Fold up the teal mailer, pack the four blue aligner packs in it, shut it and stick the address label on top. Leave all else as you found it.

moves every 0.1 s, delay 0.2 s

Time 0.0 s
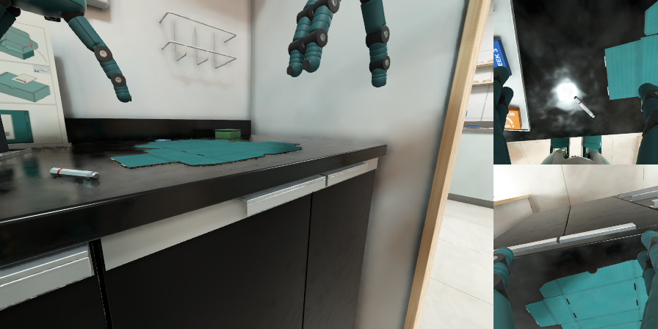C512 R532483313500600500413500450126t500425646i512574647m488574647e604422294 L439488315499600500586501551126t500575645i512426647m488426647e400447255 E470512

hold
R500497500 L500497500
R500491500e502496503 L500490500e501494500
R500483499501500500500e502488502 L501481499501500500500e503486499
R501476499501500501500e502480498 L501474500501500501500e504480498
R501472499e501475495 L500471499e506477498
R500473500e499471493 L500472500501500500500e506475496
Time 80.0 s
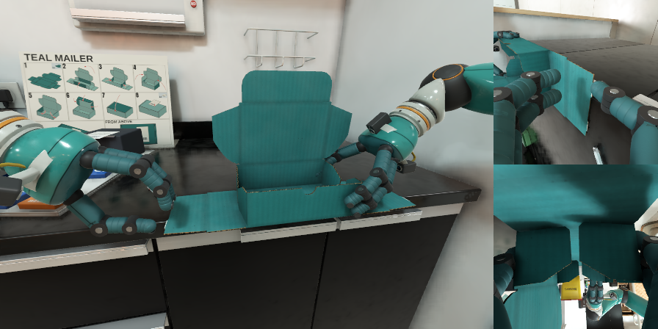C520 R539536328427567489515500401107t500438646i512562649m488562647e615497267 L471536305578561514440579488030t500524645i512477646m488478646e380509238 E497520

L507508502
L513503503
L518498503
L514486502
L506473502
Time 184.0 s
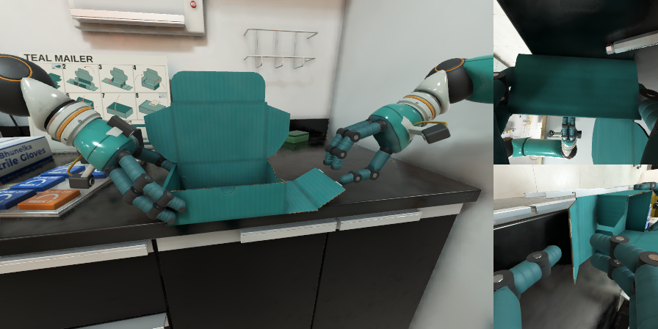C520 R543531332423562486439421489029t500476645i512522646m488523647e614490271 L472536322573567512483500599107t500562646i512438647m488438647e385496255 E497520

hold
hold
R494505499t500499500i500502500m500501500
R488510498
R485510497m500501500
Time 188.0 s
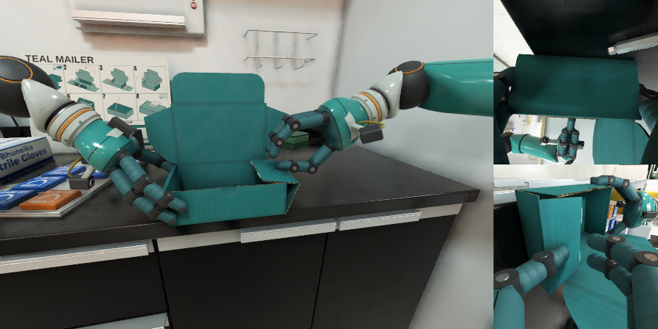C520 R514523329413548490454413484017t500485643i512519647m488519646e608497273 L472537322573567513482501598107t500563646i512438647m488439647e385497255 E497520

R503500500500500498500t500459504i500501500m500501501
R509495500500500497500t500461503
R515492501500500497500i500502500m500502500
R521496502500500497500t500476501e509488497
R523500504500500497500t500494500
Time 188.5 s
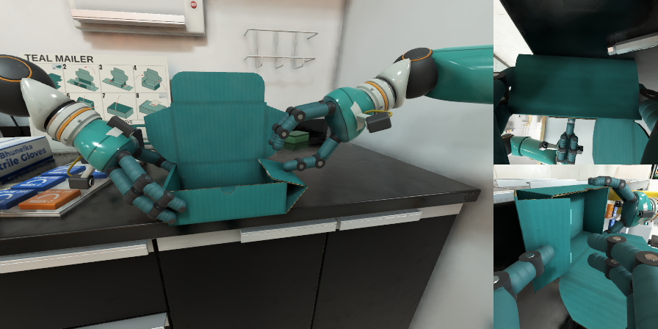C520 R517520329414550490451414484040t500463648i512520647m488520647e609494273 L472536322573567513482501598107t500562646i512438647m488438647e385496255 E497520

R525509504500500497500t500507500
R525520503500500497500t500525499
R518519503t500527498
R508509502501500499500t500521498
Rt500511498
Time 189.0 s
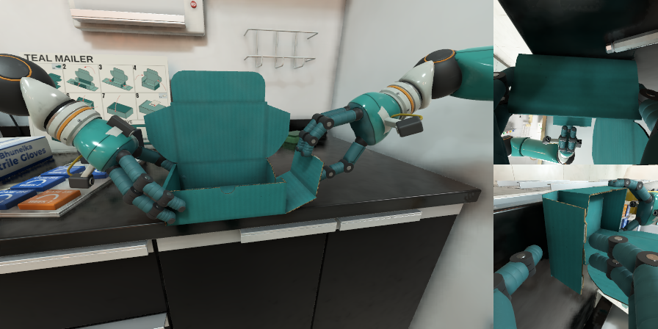C520 R530525330417555490447417484042t500462648i512521647m488521646e614492270 L472536322573567513483500599107t500562646i512438647m488438647e385496255 E497520

hold
hold
hold
R502494501499500500500
R504488503498500499500
R508490503
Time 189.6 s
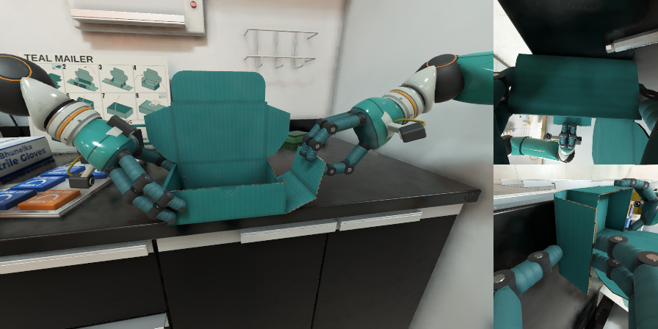C520 R531526331417556491446417483027t500477645i512521647m488521646e614493270 L472536322573567513483500599107t500562646i512438647m488438647e385496255 E497520

R511497503499500499500i500499500
R515502503499500498500t500504499i500497499m500497499
R516503503500500498500t500501500i500499500m500499500
R512506502500500498500
R507511501500500498500
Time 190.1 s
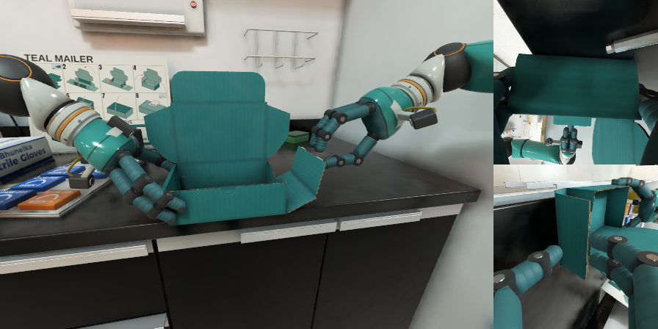C520 R536522332419557490444418485025t500478645i512520647m488521646e614490270 L472536322573567513483500599107t500562646i512438647m488438647e385497255 E497520

R501519499e500504499
R496525499
R489520498500500504500
R481511497499500509500t500499500i500501500m500501500
R479503497498500513500
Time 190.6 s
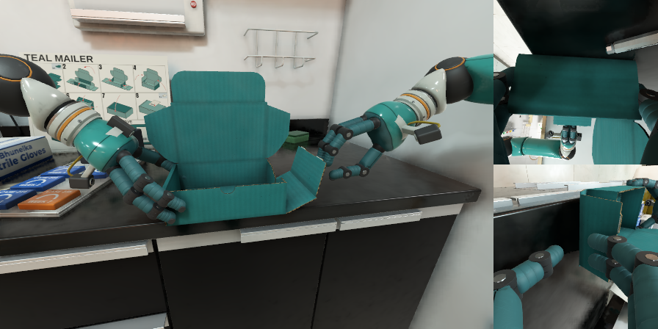C520 R538530333420559490442420485024t500479645i512520647m488520646e614492270 L472536322573567513483500599107t500562646i512438647m488438647e385496255 E497520

R478497497497499514500
R478496496498499511500
R476495496499500506500i500499500
R476495495501500498500t500505499i500496499m500497499
R476494496502501491500t500511496i500491497m500492497e499486508
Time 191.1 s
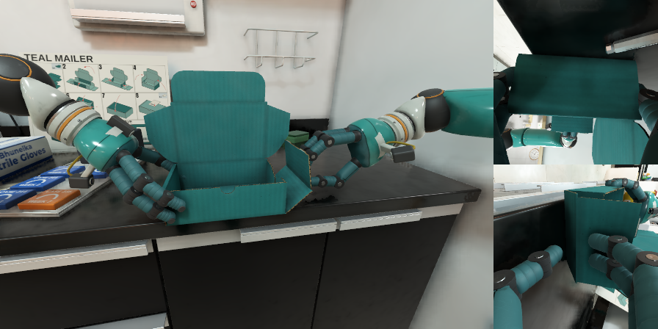C520 R527531331410541487460409487026t500478645i512521647m488521646e609501270 L472536322573567513483500599107t500562646i512438647m488438647e385496255 E497520

R478496496502501487500t500520492i500484495m500484495e499479510
R482498496502501486500t500521491i500483494m500483494
R490499497502501490500t500509497i500491497m500492498
Rt500499501i500497499m500500501
Rt500494504i500501501m500505503
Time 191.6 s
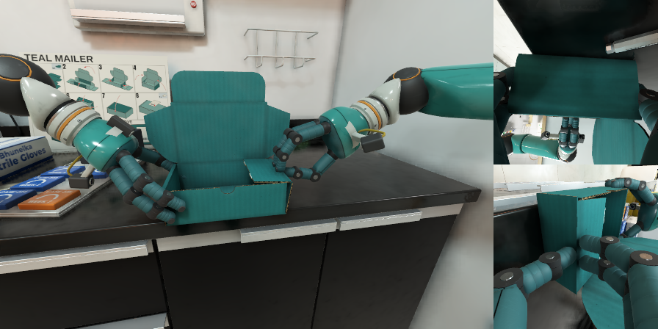C520 R515528329417555489447417485000t500495639i512510644m488508642e608495274 L472536322573567513483500599107t500562646i512438647m488438647e385496255 E497520

Rt500491505i500504502m500507503
Rt500492504
Rt500497502i500501501m500502501
Rt500499501i500500501
R499500500500500499500
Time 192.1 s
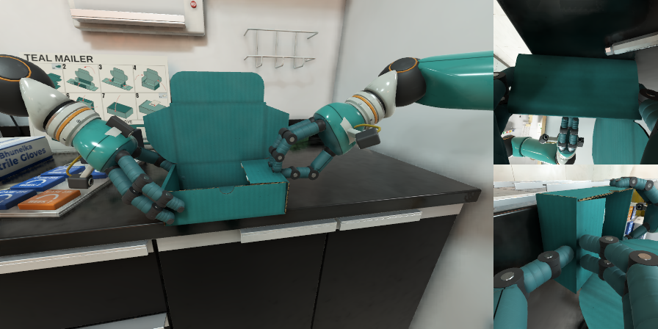C520 R515528328419558490444419485007t500488643i512512645m488512645e608493274 L472536322573567512483501599107t500562646i512438647m488438647e385496255 E497520

R498499500501500497500t500501500i500500499
R497498500502500495500t500499499i500501499m500501499
R496498501502500495500t500498500i500503500m500503500
R496497501502500496500t500496500i500504500m500504500
Ri500504500
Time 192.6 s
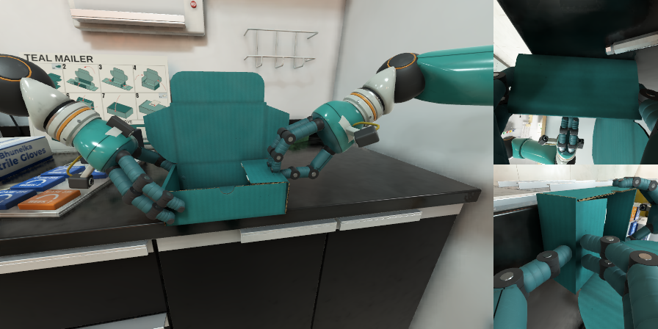C520 R515528328421561491441421484008t500487644i512513645m488513645e608492275 L472536322573567512483500599107t500562646i512438647m488438647e385496255 E497520

R497500500501500496500t500494500i500505500m500505500
R495502499503501489500t500493501i500505501m500505501
R494502499505502484500t500490501i500507501m500507501
R494503498506502484500t500491502i500507502
R494504498507502484500t500491502i500508502m500506501
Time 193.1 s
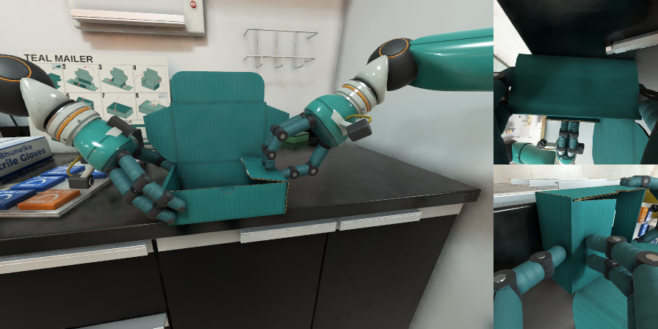C520 R513528328429570494432429481022t500480644i512519645m488519645e606488277 L472536322573567513483500598107t500562646i512438647m488438647e385496255 E497520

R494503498508502484500t500497501i500507501e489478510
R496502498506502488500t500501500
R498501499503501494500
hold
Ri500499500
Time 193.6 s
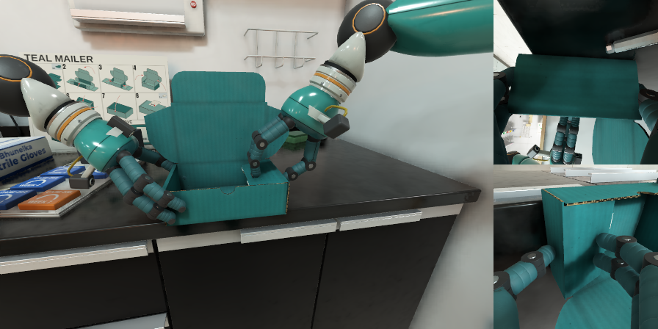C520 R510530327451587506415453477040t500471646i512530647m488526647e602477282 L472536322573567512483500599107t500562646i512438647m488438647e385497255 E497520

Ri500498500
R499501499502501496500t500504499i500497499m500497499
R499503498505502491500t500507498i500495499m500495499
R499505498508503487500
R499506498509504485500i500495499
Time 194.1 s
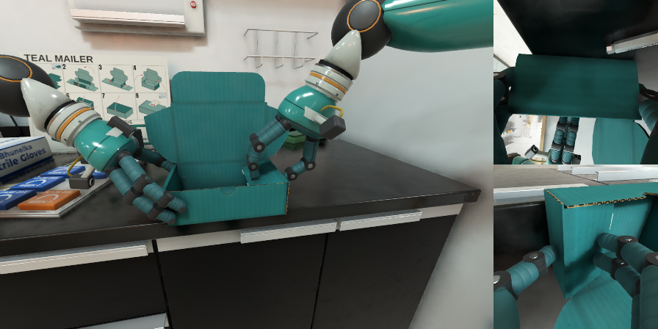C520 R510531327456589509412458477037t500473645i512530647m488525646e601476282 L472537322573567512483500599107t500562646i512438647m488438647e385497255 E497520

R499506498509504487500i500495499m500498500
R500508497507503490500t500503500m500498500
R501509497506502492500
R502508499505502494500t500503500i500497500m500498500
R502507500504502495500m500498500
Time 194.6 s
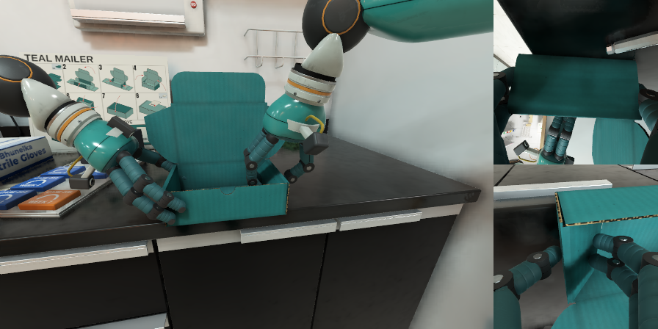C520 R511534326477594525404482478027t500478644i512525646m488521646e595472286 L472537322573567512483500599107t500562646i512438647m488438647e385497255 E497520

R502506499503501495500t500503500i500497500m500498500
R502503500503501496500t500503500i500497500m500497500
R501501500t500504499i500496499m500497499
Rt500504499i500495499m500495499
Rt500505499i500495499m500495499
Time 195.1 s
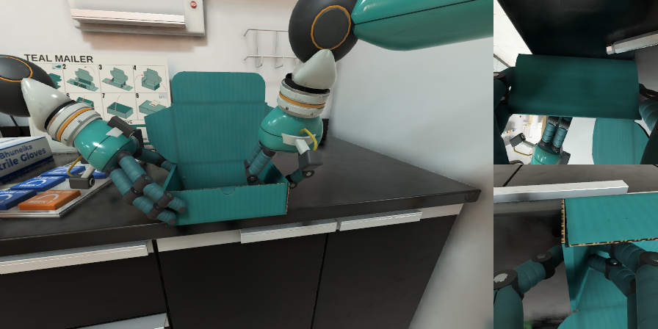C520 R512537326485594532402492480021t500482644i512522646m488518646e592472287 L472537322573567512483500599107t500562646i512438647m488438647e385497255 E497520

Rt500505498i500495499m500495499
Rt500507498i500495499m500495499
R500499500t500507498m500494499
R502498501t500508497i500495499
R503497501t500509497i500494499m500493498
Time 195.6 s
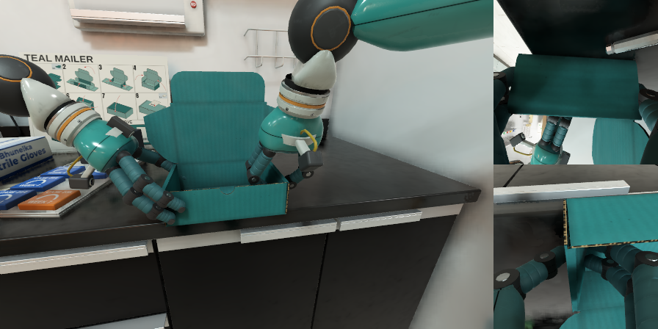C520 R512537326486594532402492480014t500485644i512517645m488515645e592472287 L472537322573567512483500599107t500562646i512438647m488438647e385497255 E497520

R503497501t500509497i500493498m500491497
R503498501t500510497i500491498m500490497
Rt500510496i500490497m500489496
Rt500511495i500489496m500487495
Rt500512495i500488496m500486495
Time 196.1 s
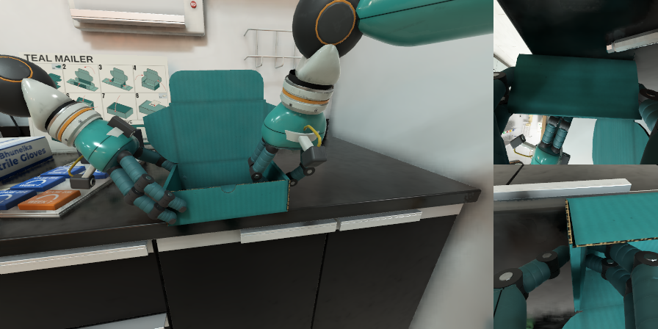C520 R513536326485594532402491480012t500487644i512518646m488516646e593472287 L473536322573567513483500599107t500562646i512438647m488438647e385497255 E497520

hold
hold
hold
R502498501500499502500
R502496501499498504500t500516492i500485495m500483493
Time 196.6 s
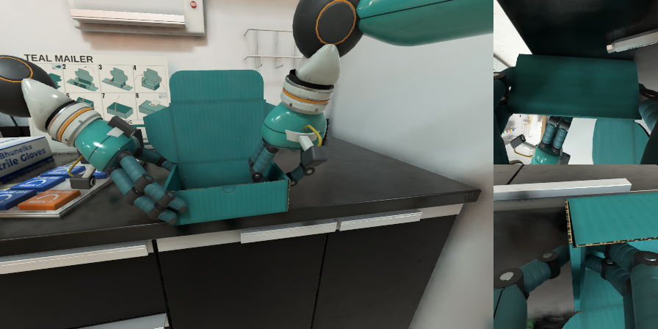C520 R513536326485594532402491480011t500487644i512517646m488515646e593472287 L473536322573567513483500599107t500562646i512438647m488438647e385497255 E497520

R502495502499498505500t500517492m500482493
R502496502499498505500t500517491i500483493m500481492
R502497501t500518491
Rt500518491i500484493m500481491
hold
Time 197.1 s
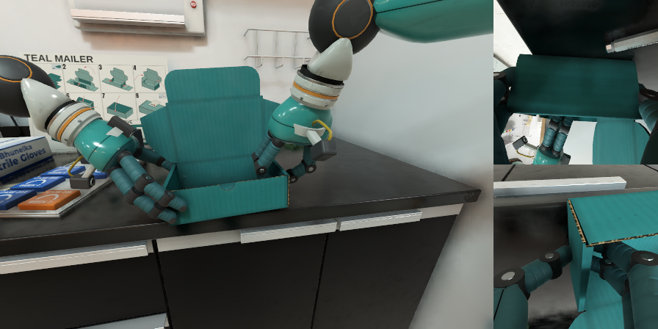C520 R513534327478593530404484477005t500490643i512513645m488512646e597472285 L472536323574566513483500598107t500562646i512438647m488438647e385497255 E497520

Rt500516491i500488495m500483492
hold
Rt500518491i500486495m500482492
hold
Rt500520489i500485493m500480491
R499499500t500521488i500483492m500479490
Rt500522487i500482491m500478489
hold
Rt500523486i500481491m500477488
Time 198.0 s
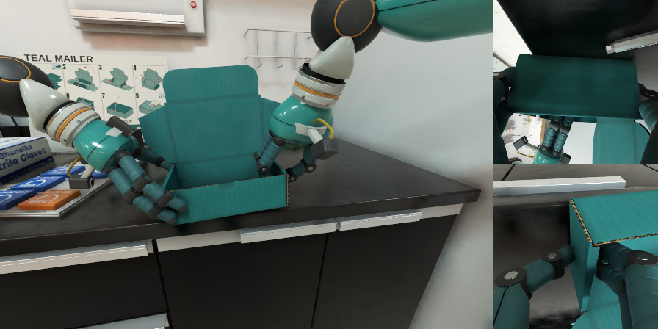C520 R513534327478593530404484477000t500492643i512510644m488510645e597472285 L472536322574566513483500598107t500562646i512438647m488438647e385497255 E497520

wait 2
R499502500501500498500
R499504500501501496500
R499506500501502495500
R499506500501503494500
R499506500501503494500
R499506500501502494500
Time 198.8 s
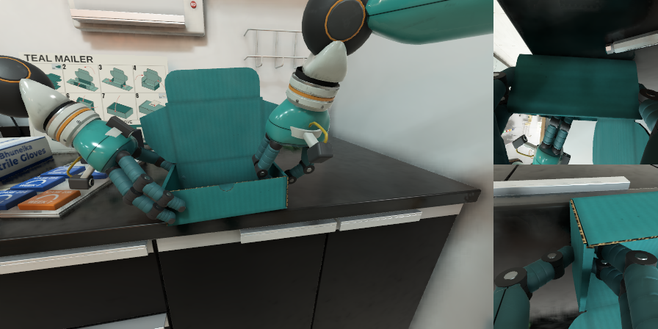C520 R513535327482593531403489478000t500492643i512509645m488509645e595472286 L472536322574566513482500598107t500562646i512438647m488438647e385497255 E497520

hold
R500502500
hold
hold
Rt500519490i500486493m500482492 Lt500487502i500511502m500512502
Rt500515493i500489495m500486494 Lt500499500i500500501m500500501
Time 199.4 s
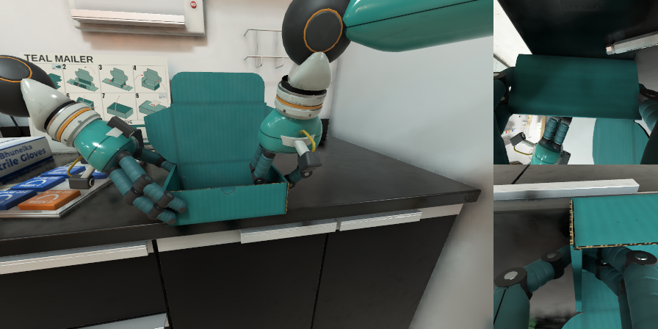C520 R513538327490594533402497481000t500491643i512509644m488509645e590472288 L472537322573567512483501598108t500563646i512438647m488438647e385497255 E497520

Rt500512495i500492496m500489495 Lt500501500i500498500m500498500
Rt500510496i500494497m500491496 Lt500501500
Rt500509497i500495498m500492497
R500503500t500508497i500496498m500493497e499498501
R500504500t500507497
R501505500t500506497m500494497 Lt500499501
R501505500i500497499m500494498
hold
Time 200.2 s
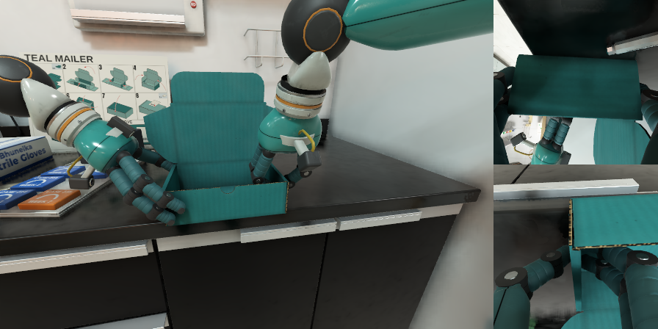C520 R513537327490594533402497481002t500491644i512510644m488509645e590471288 L472537322573567512483501599113t500566645i512436647m488436647e385497255 E497520

Rt500505498
Rm500494498 Lm500501501
Lt500498501
hold
hold
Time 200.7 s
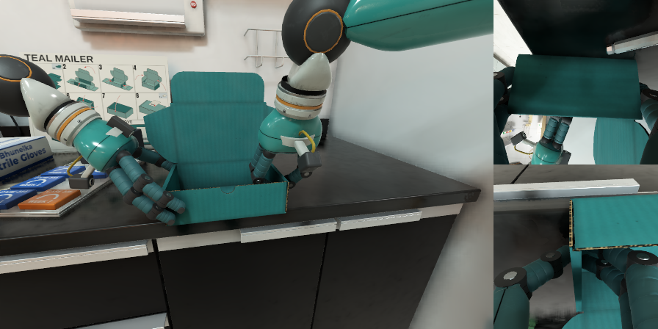C520 R513538327490594533402497481002t500490644i512510644m488509645e590471288 L472536322573567513483500598113t500566646i512436647m488435647e385497255 E497520

Lt500498500m500502500
Rt500507498i500496499m500493498
Rt500512495i500491497m500489496 Lm500502500
R500503500t500510496i500493498m500491497
Rt500503499i500498499m500497499
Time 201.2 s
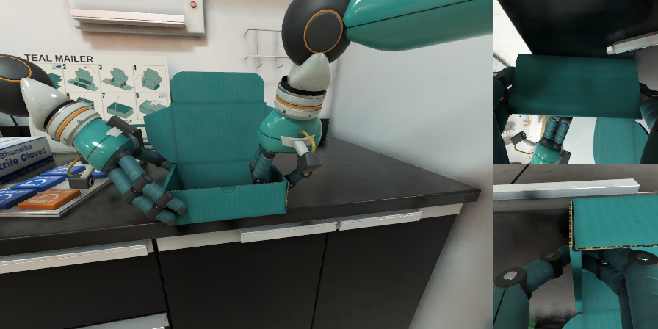C520 R513538327490594533402497481002t500490644i512510644m488509645e590471288 L472536322573567513483500598112t500565646i512436647m488436647e385497255 E497520

R500502500t500499500i500501500m500501500
R500501500499500500500t500498500i500502500m500502500 Lm500502501
R499499500498500500500t500500499i500500499m500500499
R498497500497500501500t500500499i500501500m500501500
R497496499497500501500t500497500i500504500m500504500
R496495500497500501500t500491501i500509502m500508501
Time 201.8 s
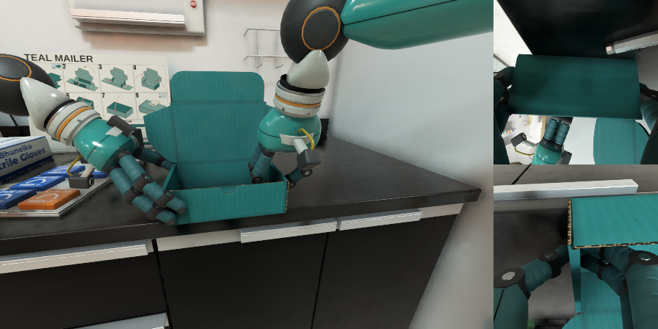C520 R513537327490594531402496481005t500488644i512511644m488511645e590471288 L472536322573567513483500599112t500565646i512436647m488436647e385496255 E497520

R496495500496500502500i500506502m500506501
R496495500496499502500t500489501i500507502m500508501
R497496500497499501500t500494500
R498497500498500501500t500497500i500504500m500505500
Rt500501500 Lt500498500
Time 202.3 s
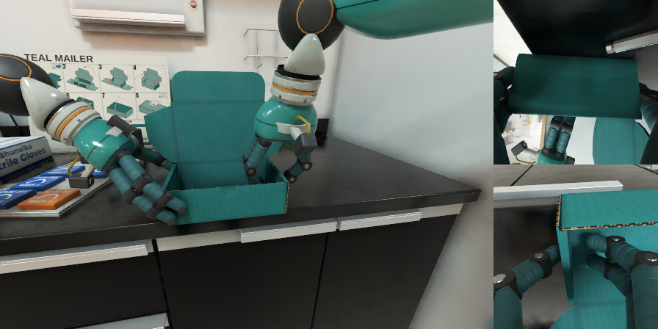C520 R511535326487596525402492480026t500476645i512519646m488519647e589470288 L472536322573567513483500599112t500565646i512436647m488436647e385496255 E497520

Rt500501500i500502500
hold
Lt500498501m500503500
hold
R500501500
hold
R500501500
Lm500502501
hold
Lm500502501
R501496501496500500500
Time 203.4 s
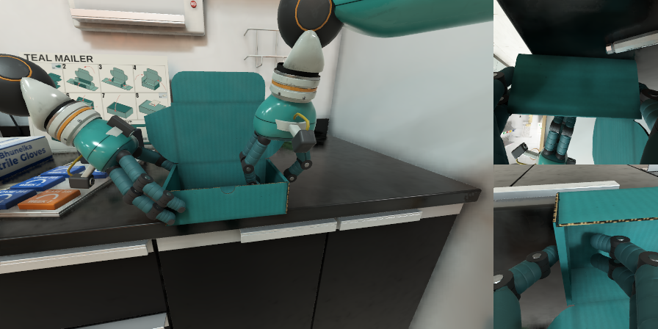C520 R510534326487596524402491481030t500476645i512523646m488523646e589470288 L472536322573567513483500599112t500565646i512436647m488436647e385496255 E497520

R502489502488500500500
R504482503484500502500
R508478504485500504500
R511480504489500505500
R511486503495499504500
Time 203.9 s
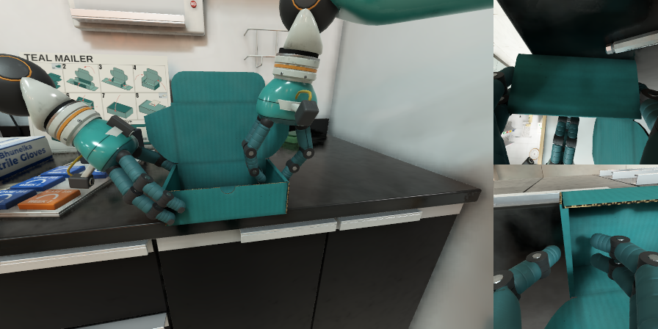C520 R512529327485599507402487482030t500476645i512523646m488523646e588469289 L472536322573567513483500599112t500565646i512436647m488436647e385496255 E497520

R511495503498500503500
R512501503499500503500
R510506502
R506508501500500501500
R501510500500500501500
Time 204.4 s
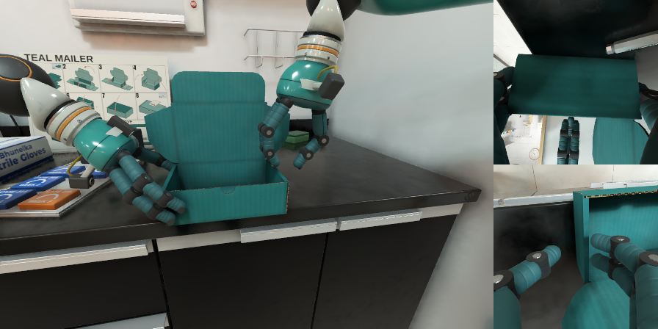C520 R517524328479598499404479483030t500476645i512523646m488523646e592468287 L472536322573567512483500599112t500565646i512436647m488436647e385496255 E497520

R500511500 Lt500499500
R500510500
hold
hold
Ri500500502
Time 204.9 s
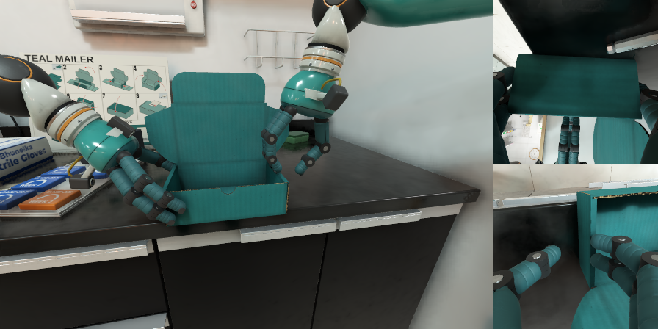C520 R518527329476597499404477483030t500476645i512523645m488523646e594470287 L472537322573567513483500599112t500565646i512436647m488436647e385497255 E497520

hold
R505499501m500500501e502494499 Lt500499500i500504500m500499500
R511484503501500500500 Lm500498499
R520473507502500502500t500498500i500500501m500501500 Li500499500m500499500
R531471511503500505500i500501500 Lt500487502i500506501m500509501
R533478515501502507500t500498500i500501499m500502500 Lt500476503i500516503m500518503
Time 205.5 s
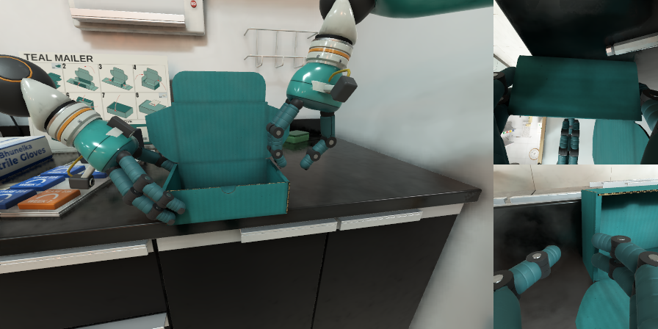C520 R521523330475597500405476483031t500476645i512524647m488524647e596468286 L472537322573567512483500599112t500566645i512437647m488435647e385497255 E497520

R523486519497506506500i500501499 Lt500469501i500525503m500524503
R512490523494510505500t500499500i500501499
R504493526492514504500i500501500 Lt500470500i500525502m500523502
R501494527490515503500t500499500i500501500m500501500
R501494527490515503500i500501500
